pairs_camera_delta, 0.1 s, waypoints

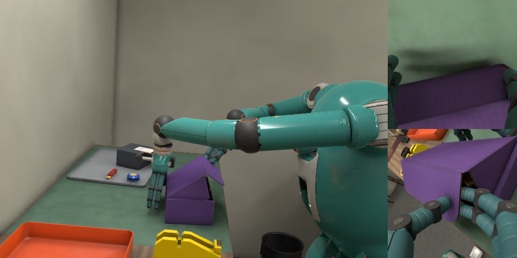R 62 114 1342, -42 66 -62, -56 35 75, 6, tips 0 -9 143, 12 15 146, -12 13 145. L -116 210 1279, -11 93 36, 16 -34 93, 126, tips 0 75 145, 12 -74 147, -12 -74 147. Base. Camera 548, 8 -97 -22

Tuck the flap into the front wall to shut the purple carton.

R: position x=-4 y=-7 z=+11 rotation rx=+11.7 ry=+7.7 rz=-0.7 grip=+20 thumb thumb_x=+0 thumb_y=-14 thumb_z=+3 index index_x=+0 index_y=+6 index_z=+1 middle middle_x=+0 middle_y=+8 middle_z=+1 | L: position x=+8 y=+1 z=-2 rotation rx=+0.4 ry=-5.3 rz=-1.2 thumb thumb_x=+0 thumb_y=+2 thumb_z=+0 index index_x=+0 index_y=+0 index_z=+0 middle middle_x=+0 middle_y=+1 middle_z=+0 | base forward=+0 left=+0 turn_left=+0.0
